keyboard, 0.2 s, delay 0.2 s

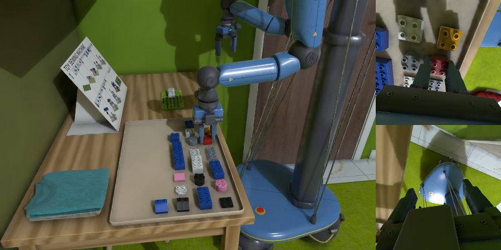R 182 416 1414, 0 100 -1, 78 0 62, 94. L 58 550 833, 0 100 0, 99 0 13, 31. Base. Camera 574, -1 51 86, 100 2 0

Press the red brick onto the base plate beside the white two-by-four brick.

L> r19 w1 x29
